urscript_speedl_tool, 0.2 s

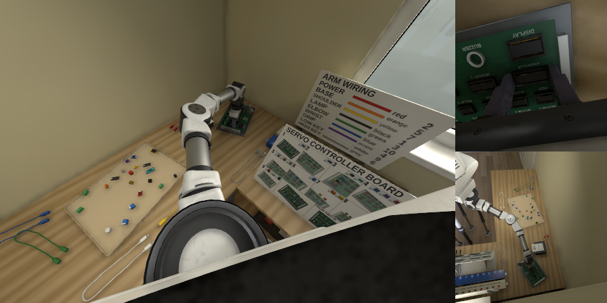R 49 650 667, 1 100 3, -35 3 -94, 49. Base. Head -15 55. Camera 687, 0 82 57, 100 0 0

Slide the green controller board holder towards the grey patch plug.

speedl(in_tool([0.009, 0.060, 0.004, 0.00, 0.01, 0.02]), a=5)
rq_move(165)
set_base([-0.002, 0.001, 0.00])
set_head([0.00, 0.00])
